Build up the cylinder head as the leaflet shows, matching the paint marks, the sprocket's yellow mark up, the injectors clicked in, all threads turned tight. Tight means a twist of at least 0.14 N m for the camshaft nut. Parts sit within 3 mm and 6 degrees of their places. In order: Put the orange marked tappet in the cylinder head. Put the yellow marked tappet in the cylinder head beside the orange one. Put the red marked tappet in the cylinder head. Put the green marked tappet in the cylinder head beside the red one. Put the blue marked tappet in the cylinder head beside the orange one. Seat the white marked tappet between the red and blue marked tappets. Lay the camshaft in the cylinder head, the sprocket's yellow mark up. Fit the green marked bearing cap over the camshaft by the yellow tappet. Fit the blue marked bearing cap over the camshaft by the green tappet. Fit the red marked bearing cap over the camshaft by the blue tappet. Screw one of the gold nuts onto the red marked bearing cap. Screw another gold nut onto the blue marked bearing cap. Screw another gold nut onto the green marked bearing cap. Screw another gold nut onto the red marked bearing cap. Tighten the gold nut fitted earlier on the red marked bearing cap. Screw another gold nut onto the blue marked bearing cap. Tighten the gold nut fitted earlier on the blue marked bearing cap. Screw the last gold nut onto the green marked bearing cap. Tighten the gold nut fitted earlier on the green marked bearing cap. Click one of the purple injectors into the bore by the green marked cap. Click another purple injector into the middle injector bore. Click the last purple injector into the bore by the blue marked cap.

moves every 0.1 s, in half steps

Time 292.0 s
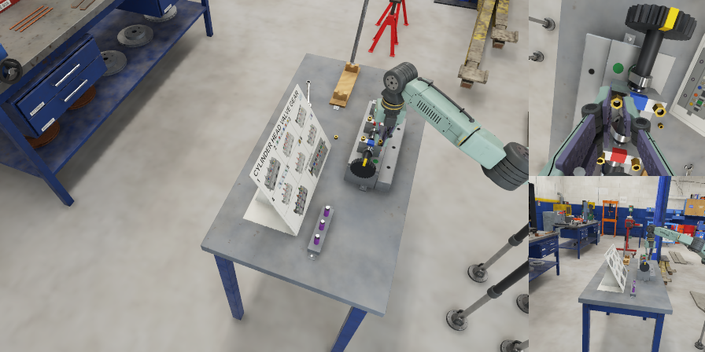C553 R590732463501600500401501514013e649688398

R500500500502586500500
R500500500502608500500e489528495
R502500500500612500500
R500500500500612500500e490524500
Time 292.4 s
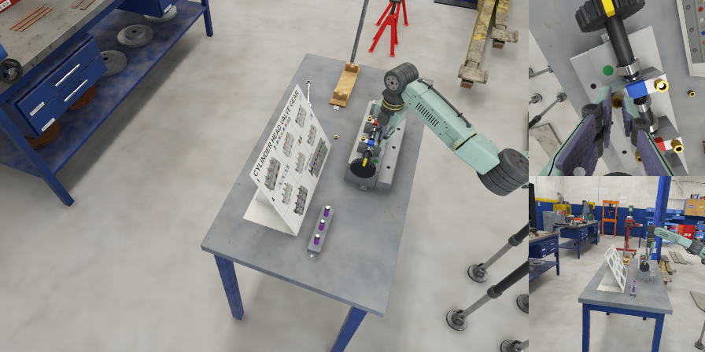C553 R590732463500600500434500575012e647693397

R500500500500614500500
R500500500500612500500e492520500
R500500500500614500500
R500500500500612500500e494518499
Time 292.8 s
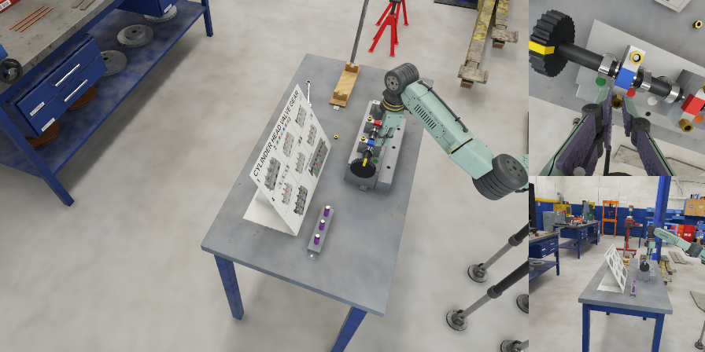C553 R591732463500600500511500599012e645698397

R500500500500612500500e502496499
R498500500500614500500e505492497
R498500500500612500500
R498500500500614500500e500500500
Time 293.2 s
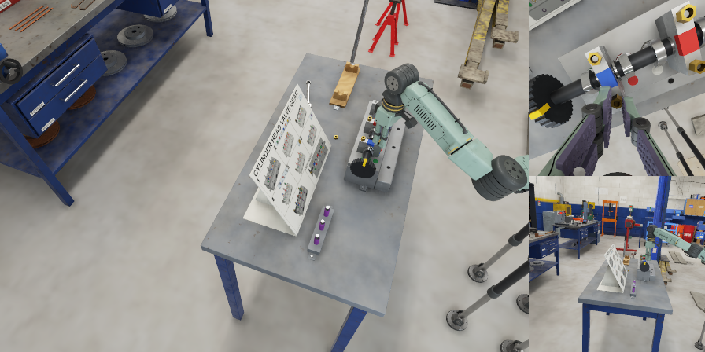C553 R590732462500600500580500560012e645699397

R498500500500612500500e504490499
R498500500500610500500e500500500
R498500500500608500500e498506501
R498500501500610500500e502494500
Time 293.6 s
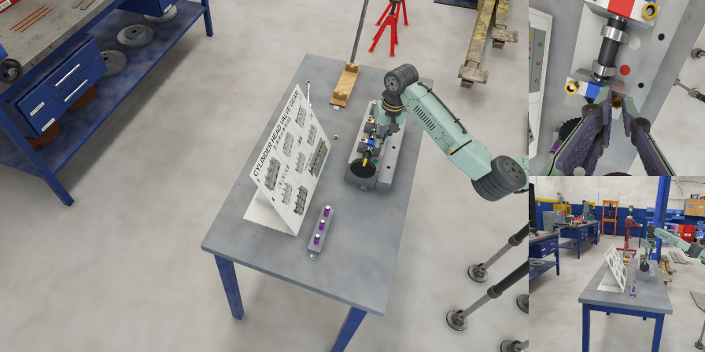C553 R590732462500600500598500483012e645699397

R498500501500612500500e502496500
R498500501500612500500
R498500501500610500500e497502503
R500500502500610500500e504490499
